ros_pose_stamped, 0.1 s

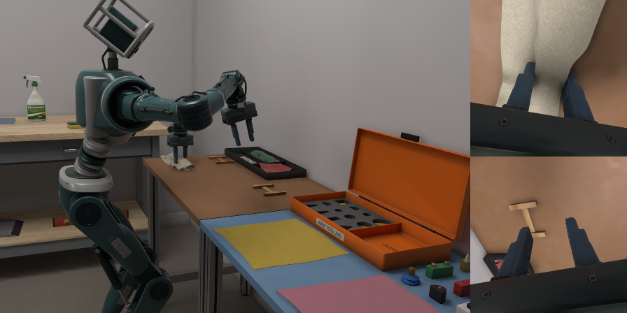R 419 -298 222, 26 0 -97, -97 1 -26, 41. L 362 284 17, 0 1 -100, 100 5 0, 31. Base. Camera -225 -1730 526, 38 90 -23, 92 -39 3
right_pose: {position: {x: 0.4195, y: -0.2976, z: 0.2220}, orientation: {x: -0.698, y: 0.704, z: -0.092, w: 0.094}}
right_gripper: {position: 0.0406}
left_pose: {position: {x: 0.3618, y: 0.2843, z: 0.0165}, orientation: {x: -0.690, y: -0.724, z: -0.004, w: 0.000}}
left_gripper: {position: 0.0306}
base: {forward: 0.0000, left: 0.0000, turn_left: 0.000}

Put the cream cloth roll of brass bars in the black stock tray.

right_pose: {position: {x: 0.4192, y: -0.2979, z: 0.2222}, orientation: {x: -0.698, y: 0.704, z: -0.092, w: 0.094}}
left_pose: {position: {x: 0.3618, y: 0.2843, z: 0.0226}, orientation: {x: -0.690, y: -0.724, z: -0.005, w: 0.000}}
left_gripper: {position: 0.0209}
base: {forward: -0.0001, left: -0.0001, turn_left: 0.000}
